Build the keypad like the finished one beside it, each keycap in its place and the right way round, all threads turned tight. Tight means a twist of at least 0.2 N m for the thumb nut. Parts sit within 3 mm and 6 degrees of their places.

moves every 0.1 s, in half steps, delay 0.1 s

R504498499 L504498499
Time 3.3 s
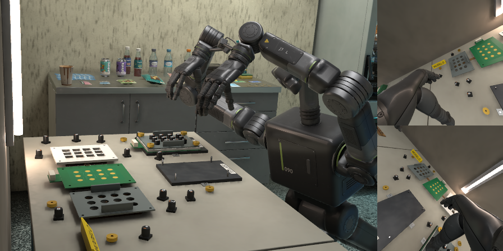C515 R505581667500600500421500438096t515488623i521606624m504606625r487607622l472604602e512589734 L524572581500600500579500562096t515512623i521394624m504394625r487393622l472396602e605553555

R504490501 L504490501e491504498
R507476502499500502500e505482503 L507474504499500502500e480506495
R509458504e505466503 L510456506e474500495
R509444504e504454499 L509442504e475490501
R507438502e503448495 L506438500e477482508
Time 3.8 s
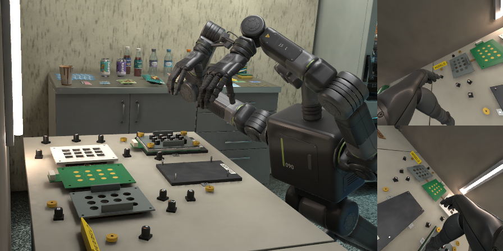C515 R506574668499600499421499438096t515488623i521606624m504606625r487607622l472604602e513583734 L525564582499600499579501562096t515512623i521394624m504394625r487393622l472396602e601552554

R504446499e503452497 L502448499e480482512
R499454498e504460499 L499456498e486480510
R499458498e504462499 L499460498e488480509
R501458498e504462499 L501460498e488480509
R501460498e502462499 L501462498e488482509
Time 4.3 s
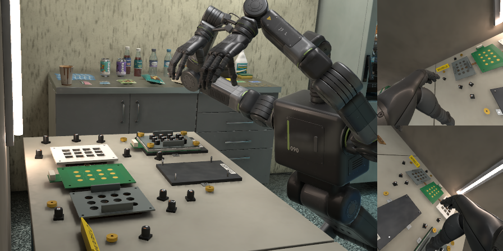C515 R506562668499600499421499438096t515488623i521606624m504606625r487607622l472604602e514572733 L524553582499600500579501562096t515512623i521394624m504394625r487393622l472396602e598547557

R501464496e505464503 L501466496e486486510
R499474496502500499500e506470507 L499476496e482496509
R499488496e504484505 L499492496501500498500e479512506
L499498496e485512504
Le494508502
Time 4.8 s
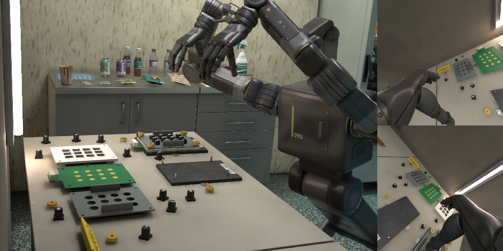C515 R505557667500600500421500438096t515488623i521606624m504606625r487607622l472604602e514566734 L524548581500600500579500562096t515512623i521394624m504394625r487393622l472396602e594547558

hold
R504496501
hold
Lm500501500
Li498500500m500515500r500508501l500501501
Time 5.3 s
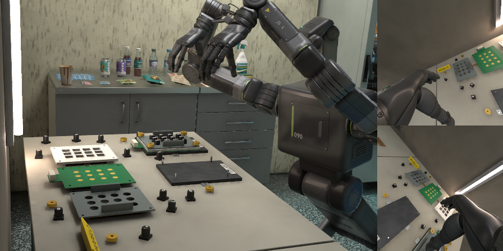C515 R505557667500600500421500438096t515488623i521606624m504606625r487607622l472604602e514566734 L524548581500600500579500562096t515512623i521394624m504394625r487393622l472396602e594547558

Li496500500m500547485r500538496l502520507
Li495500500m501555465r502563471l505552498
Lm502541453r502553450l507562471
Li498500500m502517465r502526452l505541452
Lr501504473
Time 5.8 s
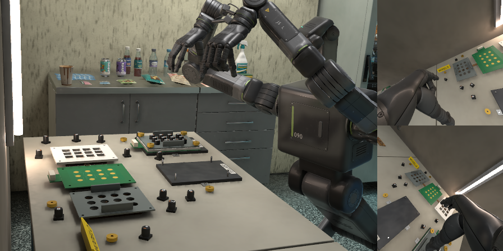C515 R505557667500600500421500438096t515488623i521606624m504606625r487607622l472604602e514566734 L524548581500600500579500562072t515512623i516396624m506455580r490460576l479462578e594547558

Lm501501495l500500483
hold
Rm500499500 Lr500500499l501500498
Ri498500500m500485500r500492501l500499501
Ri496500500m500453485r500462496l502480507 Ll500499499
Ri495500500m501445465r502437471l505448498
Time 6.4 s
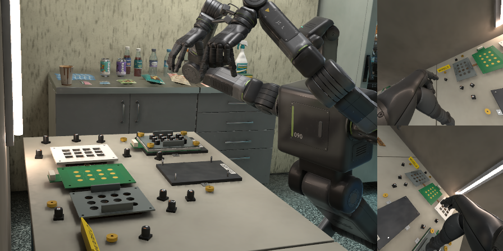C515 R505557667500600500421500438096t515488623i520606624m504596625r487601622l472603603e514566734 L524548581500600500579500562072t515512623i515394624m507456575r490460566l479462560e594547558

Rm502459453r502447450l507438471
Ri498500500m502483465r502474452l505459452
Rm501495483r501496473l502487464
Rl500500483
Rr500500497
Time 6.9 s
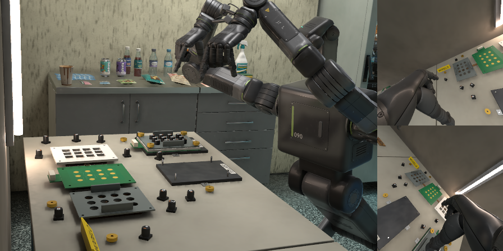C515 R505557667500600500421500438072t515488623i516605624m506544575r490540568l478538564e514566734 L524548581500600500579500562072t515512623i515394624m507456575r490460566l478461560e594547558

Rm500500499l500501497 B500498500
Rr500500499l501500498 B500492499
Rl501501499 B500483498
R499498504 B500473496
B500464495
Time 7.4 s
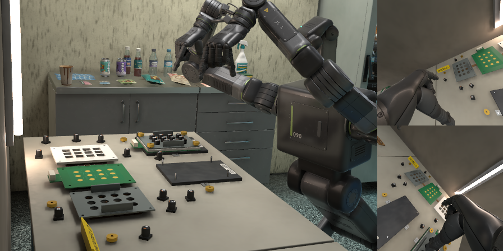C515 R503557670499600501421500439072t515488623i515605624m506544574r490540566l479539560e511566739 L521548584500600500579500562072t515512623i515394624m507456575r490460566l478461560e590547563

B500456494
B501450493
B501444493
B500441492
B500438492
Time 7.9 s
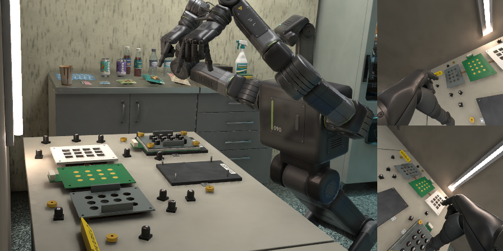C515 R487557693500600500420500440072t515488623i515605624m506544574r490540566l479539560e497566763 L503548607500600500580500560072t515512623i515394624m507456575r490460566l478461560e571547585

B500438492
B500438492
B500441492
R505496496500500500500 B500444492
L505498496 B500448493
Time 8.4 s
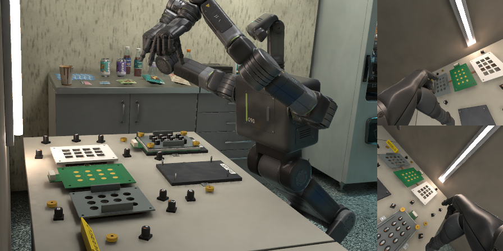C515 R469557723500600500418500443072t515488623i515606624m506544574r490540566l479539560e481566791 L483548636500600500582500557072t515512623i515394624m507456575r490460566l478461560e550547611

B500455494
B501462495
B501471496
B500480497
B500489499
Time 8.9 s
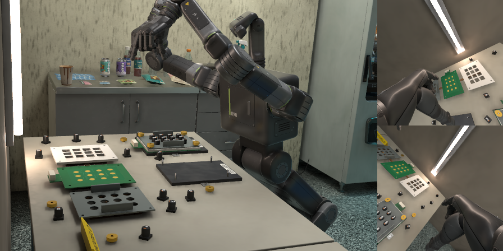C515 R457557742500600500417500444072t515488623i515606624m506544574r490540566l479539560e471565808 L469548655501600500583500556072t515512623i515394624m507456575r490460566l478461560e538547626

hold
hold
hold
hold
hold
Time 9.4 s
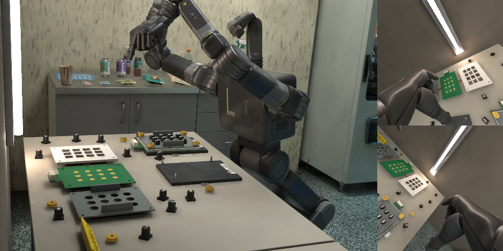C515 R457557742500600500417500444072t515488623i515606624m506544574r490540566l479539560e471566809 L469548655500600500583500556072t515512623i515394624m507456575r490460566l478461560e537547628

hold
hold
hold
hold
R504498499
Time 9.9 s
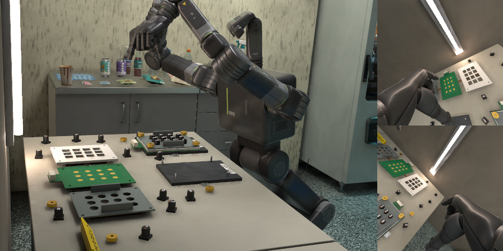C515 R456557743500600500417500445072t515488623i515606624m506544574r490540566l479539560e471566809 L469548656500600500583500556072t515512623i515394624m507456575r490460566l478461560e537547628

hold
R498506484 L499508490e508502490
R490522457498502499500e496496495 L495526472502502501500e517506472
R481544422498504499500e489498482 L486548450505504503500e530512450
R473560395495506497500 L481568431505506503500e538520440
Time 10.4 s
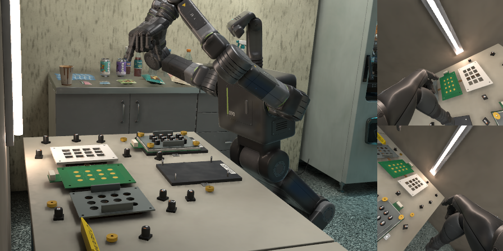C515 R455560738501600499416500445072t515488623i515606624m506544574r490540566l479539560e470565807 L467552653500600501584500555072t515512623i515394624m507456575r490460566l478461560e540548622

R469568380493506498500 L478578421505506505500e536536436
R466572377493508498500 L475584418507508504500e523554442
R466572377493508498500 L474584420507508504500e519564447
R466572377493508498500 L473584418507508504500e518572454
R468574376491508498500 L475586418505506505500e512574461
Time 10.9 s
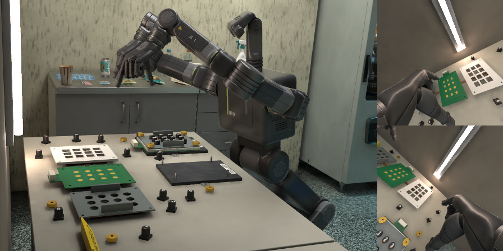C515 R446578708503600495413500450072t515488623i515606624m506544574r490540566l479539560e461567790 L461572633497600506587499550072t515512623i515394624m507456575r490460566l478461560e547561608

R468570376491508498500 L477582417505506505500
R466574377493508498500 L477586417505508505500
R466570377493508498500 L475584416507508504500
R466572375491506498500 L473586416507506504500
R466572375491506498500 L473586418507506504500
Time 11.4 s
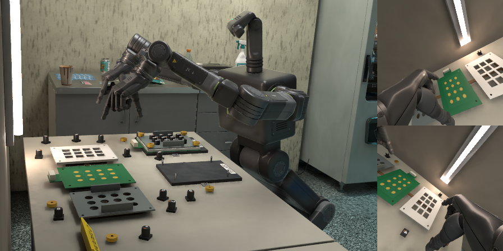C515 R438596677506599489410500456072t515488623i515606624m506544574r490540566l479539560e455572767 L454594613495599512590499544072t515512623i515394624m507456575r490460566l478461560e550577602

R464572377491508498500 L476584419505506505500
R464570377491508498500 L476584419505508505500
R465574381493508498500 L478584425505508505500
R466578383493508498500 L478586434505506505500
R472578406494508500500 L484580450503504503500
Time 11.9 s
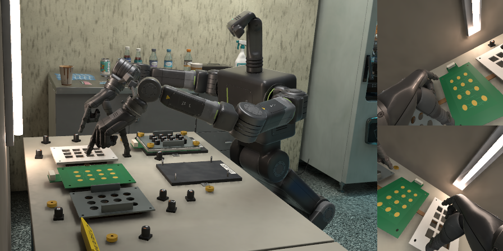C515 R429615646508598484408501461072t515488623i515606624m506544574r490540566l479539560e457581740 L447616593493598519593499538072t515512623i515394624m507456575r490460566l478461560e548589603

R485574444 L492568471
R494554479 L498544492e495516504
R498528499 L501520502
hold
hold
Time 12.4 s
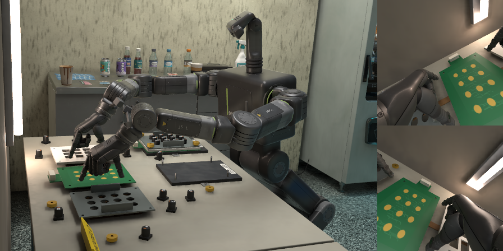C515 R426629635507598481407500463072t515488623i515606624m506544574r490540566l479539560e459587732 L445629587492598520593500537072t515512623i515394624m507456575r490460566l478461560e547593604

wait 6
L502496501
hold
hold
hold
hold
R503494503 L503494503
hold
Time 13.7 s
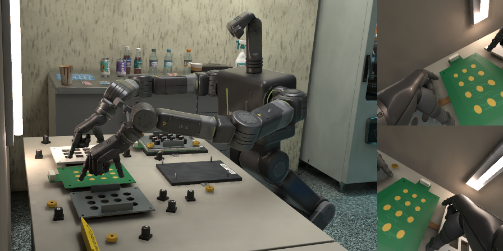C515 R426629635507598481407500463072t515488623i515606624m506544574r490540566l479539560e459587733 L445629587492598519593500537072t515512623i515394624m507456575r490460566l478461560e547592604

hold
hold
R502512501 L502512501
R502528499 L502528501
R502540499499498498500 L502540501
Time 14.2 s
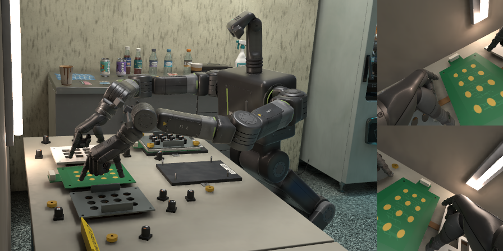C515 R426631635507598481407500463072t515488623i515606624m506544574r490540566l479539560e459588733 L445631587492598519593500537072t515512623i515394624m507456575r490460566l478461560e547594604

R502536499 L502536501
R504526501 L501524504
R506512498 L500510508
R506502492 L499506513
R505500488 L497504518
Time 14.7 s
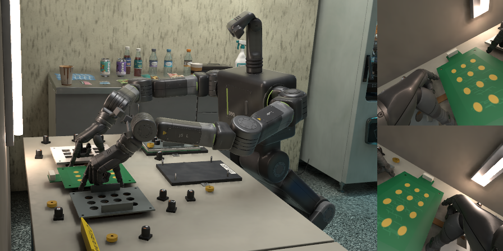C515 R427637634508598481407500463072t515488623i515606624m506544574r490540566l479539560e459591732 L445636588492598519593501537072t515512623i515394624m507456575r490460566l478461560e548597605

R505498488 L496502516
R506496490 L497498513
L499498513
R507494494 L499496511t503500500
R505480496t505500500 L499482511t504500500
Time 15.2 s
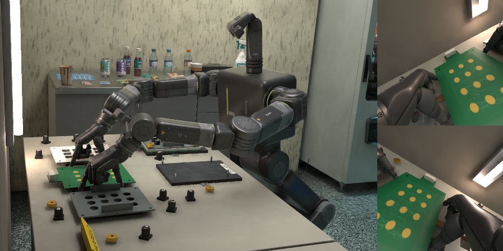C515 R427637633508598481407501463072t512488623i513606623m506544574r490540566l479539560e460591730 L444637589492598519593500537072t512512623i513394623m507456575r490460566l478461560e547597605

R505464496i503500500 L498464509t505500501i503501501
R505444496498500501500t506500500 L498446509i504501501
R508436498t507500501i504501500 L501436510t506500501
R508440498t507501501 L501440510i504500501
R507454496t508501501 L499452511t506500500
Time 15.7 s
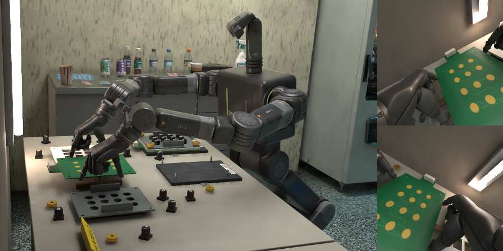C515 R427626633508598481407500463072t512487622i514605623m506544574r490540566l479539560e460585730 L444627589492598519593500537072t513512623i514394624m507456575r490460566l478461560e547592604

R505474495t508501501 L497472511t507501500i505500500
R505486495t508501501i503501500
R507494496t509502501
Rt510502501i504501500 Lt507499500
hold
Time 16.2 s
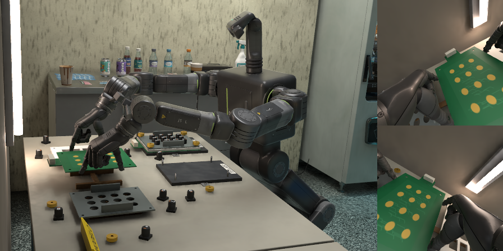C515 R427624633508598481407501463072t513487623i515605624m506544574r490540566l479539560e460584730 L444624589492598519593500538072t514513623i515396624m507456575r490460566l478461560e547591605

Rt510502501 L499492513
Rt510502501 Lt509499501i505497500
Ri503500500
Rt510502501i503499501 Lt510499500
Ri503497501 Lt508499500i504499500
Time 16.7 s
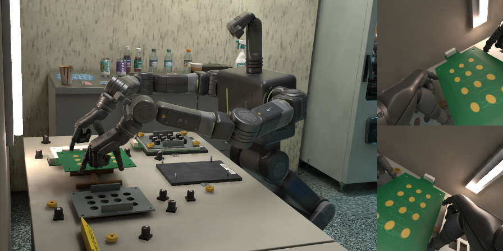C515 R427624633508598481407501463072t514488623i515605624m506544574r490540566l479539560e460584730 L445624589493598519593500538072t515512623i516393623m507456575r490460566l478461560e547591604

Rt511502500i503496501
Ri503496501
Ri503497501 Lt506500500i504501501
Rt510503501i502496502 Lt505500499i503501501
Rt509503501i503495502 Lt504500499
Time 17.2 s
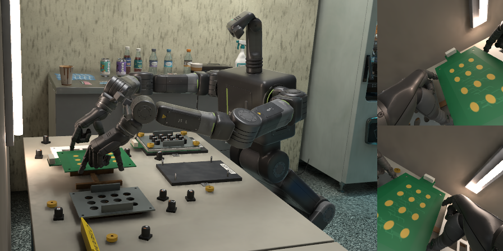C515 R427624633508598481407500463072t515487622i516602624m506544574r490540566l479539560e460584730 L445624589493598519593500537072t513511623i516393623m507456575r490460566l478461560e547591605

R516494498i503494502 L505492517t506500499
R536494505t509504501i503494501 L523492523t506500500i504502501
R561494512t507505501 L550492530t506499500i504502501e550508463
R587494522498500501500t506505501i502495501 L575492540e578512452
R605494527t504506502 L593492545501504502500t507498501e592514450
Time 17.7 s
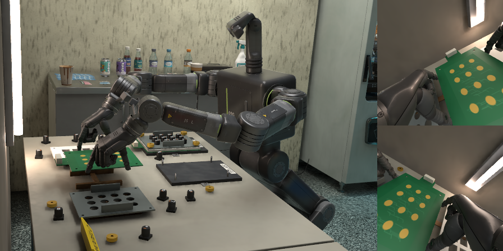C515 R436624636507598481407500464070t516487622i515599625m506544574r490540566l479539560e458583734 L453624592493598518593500538071t512511621i515394624m507456575r490460566l478461560e557592598

R615496533t501506501i503494502 L602494549t507498501e596516457
R617496534499502498500t500506501 L607494550e598514465
R620496536t502504500i504493502 L607494550502504499500t507497501e596506472
R620498536499500498500t502502500i504493502 L607496550
R620496536t506500500 L607496550502504499500
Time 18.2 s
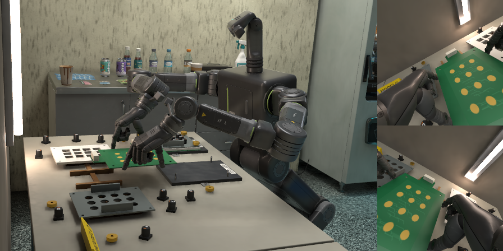C515 R463624645507598480406499466064t513491622i515598626m506544574r490540566l479539560e457583738 L480623601492598518593501536071t512511622i515395624m507456575r490460566l478461560e582595589

R620496536498498499500t501501500 L609496549502504499500
R622496535t505501500 L609494549
R620496536499500498500t501501500 L607494550500504500500
R620496536t506501501e516474454 L607494550t507497501
R611500534t502502501i505495501e522446452 L600500547502504499500
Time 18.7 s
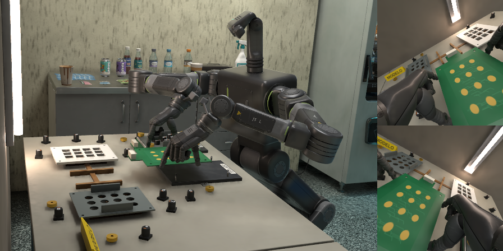C515 R491624655506598480405500468064t512491622i514597626m506544574r490540566l479539560e459581731 L507623610493598517594501535071t512511622i515395624m507456575r490460566l478461560e607593588

R598510531498498499500t504501500e529434453 L589510544502504499500
R575522523t506500500e526452460 L566520536t507497501i504502500
R545532513 L536530525i504502501
R519528503i506495502 L513530517i504503501
R508516498 Li504504501
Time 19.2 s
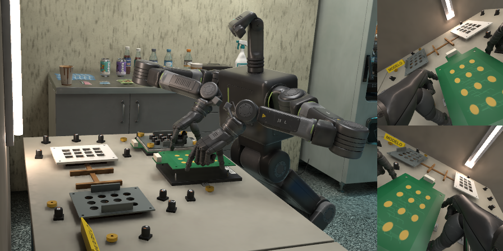C515 R506630660506598479405500468064t514491622i515596626m506544574r490540566l479539560e463573724 L522629616493598518594500534071t511511622i515395624m507456575r490460566l478461560e622591591

Li504505502
Li504506502
Li504507502
R505496496i505496501 Li504507502
Ri505497501 Li504507502
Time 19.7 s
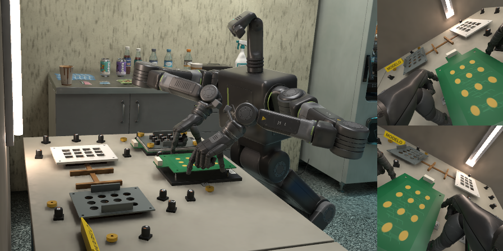C515 R506631660507598480405500468064t514491622i515596626m506544574r490540566l479539560e464574724 L522630615494598518594500534069t511512621i515400625m507456575r490460566l478461560e622591591

Ri505498501 Li504508502
Li504508502
R503494497498498501500i505498500 Li505508502
Ri505499500 Li505507502
hold
Lt502496501
R503496495 Lt506497501
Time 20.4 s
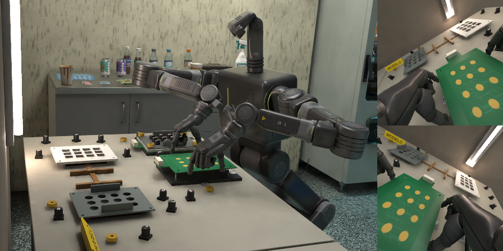C515 R506631660507598480405500468064t514491622i516597626m506544574r490540566l479539560e464574724 L521630615493598517594500534067t513511622i515404626m507456575r490460566l478461560e622591591

Lt501497501
Ri504498501 Lt505499501
Lt506499501
Ri504497501 Li506505502
L497498513t507499500
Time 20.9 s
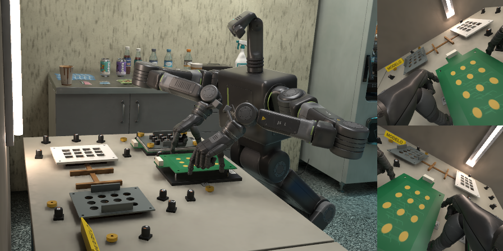C515 R506631660507598480405500468064t513491622i516597626m506544574r490540566l479539560e464574723 L521630615493598517594500535064t513509623i515404626m507456575r490460566l478461560e622591591

R498498492 L492500510501504504500t506499500
R491500490497500503500 L486502508i505504501
L486504510501504504500i505503501
R498500494
R503500495i504497501 L497502513i505502501
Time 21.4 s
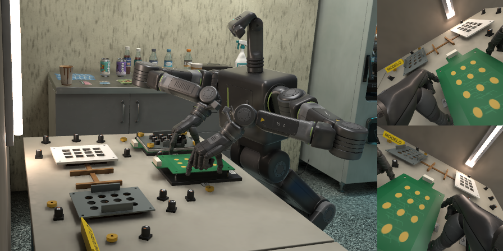C515 R504631659505598479405498468064t513491622i516596626m506544574r490540566l479539560e463574724 L520631615492598517594502534064t513509623i515404626m507456575r490460566l478461560e621592591

R505502495 L497502513
R505506495 L497508513i505502501
R503510495 L497510513i505502500
Li506501500
Ri504497501 L498500515
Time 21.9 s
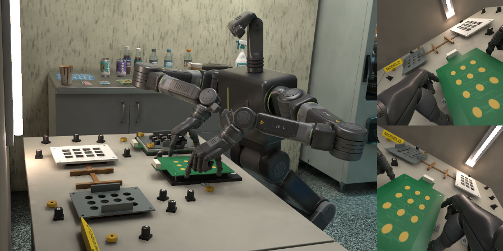C515 R504634659505598479405498468064t513491622i516596626m506544574r490540566l479539560e463575723 L520633615492598517594502534065t513509623i515403626m507456575r490460566l478461560e622593591

Li505501501
Li505502501
hold
Ri504498501
R503498497 L497498513i505503501
R503502497499498498500 L498502515502504499500
R503502495 L497504513
